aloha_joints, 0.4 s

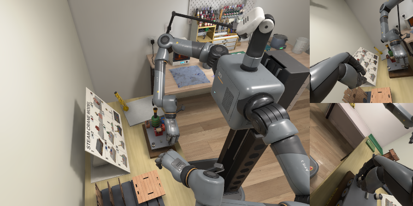R joints 84 57 -112 116 -91 11 146, 362 4 81, 21 7 -97, -13 99 4, 6, tips 15 35 123, 25 59 123, 6 57 123, -14 43 56. L joints -19 67 20 115 -62 59 127, 435 262 296, 20 -36 -91, -54 74 -41, 4, tips 17 -36 124, 24 -57 124, 6 -56 125, -13 -57 121. Torso joints 699. Base. Camera 525 620 948, -9 -73 -68, -99 13 -1
[-0.324, 1.164, 0.343, 2.006, -1.073, 1.023, 2.209, 0.04, 0.017, -0.036, 0.124, 0.024, -0.057, 0.124, 0.006, -0.056, 0.125, -0.013, -0.057, 0.121, 1.460, 0.993, -1.954, 2.022, -1.582, 0.197, 2.545, 0.06, 0.015, 0.035, 0.123, 0.025, 0.059, 0.123, 0.006, 0.057, 0.123, -0.014, 0.043, 0.056, 0.699, 0.000, 0.000, 0.000]

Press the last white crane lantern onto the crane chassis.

[-0.324, 1.166, 0.346, 2.008, -1.073, 1.024, 2.213, 0.04, 0.017, -0.036, 0.123, 0.024, -0.056, 0.124, 0.006, -0.057, 0.125, -0.014, -0.058, 0.121, 1.476, 0.993, -1.971, 2.027, -1.564, 0.195, 2.536, 0.13, 0.014, 0.031, 0.123, 0.025, 0.061, 0.123, 0.006, 0.060, 0.123, -0.013, 0.042, 0.057, 0.699, 0.000, 0.000, 0.001]
